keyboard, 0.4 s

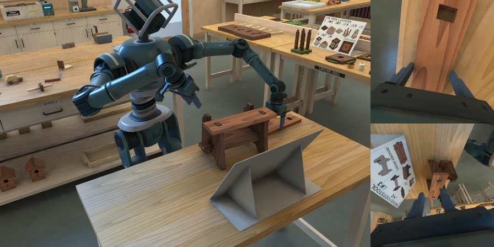R 9 494 1083, 41 83 39, -69 0 72, 38. L 448 850 1552, 1 100 1, 53 0 -85, 88. Base. Camera 1726, -2 47 88, 100 4 0

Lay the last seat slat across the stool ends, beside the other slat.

L> d15 r19 w7 x10
